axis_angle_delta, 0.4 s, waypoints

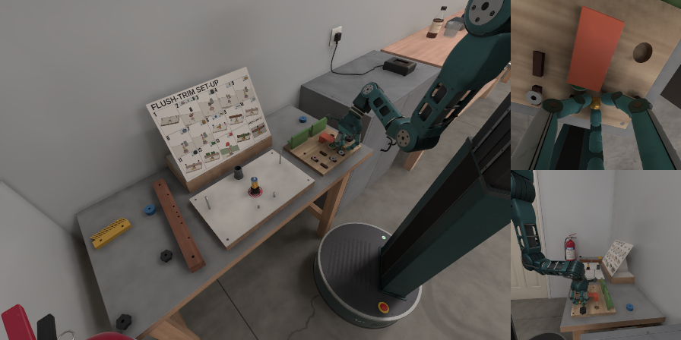R 279 -204 16, 0 0 -100, -68 -73 0, 20, tips 0 -17 153, 16 9 153, -16 9 153. Base. Camera 340 663 709, 27 -63 -72, -94 -35 -5

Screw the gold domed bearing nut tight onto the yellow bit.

position: 0.0 0.0 0.0; rotation: 0.84 0.54 0.01 0.1; gripper: 0.0; thumb: 0.0 0.3 -0.1; index: -0.3 -0.2 -0.1; middle: 0.3 -0.2 -0.1
base: 0.0 0.0 0.0
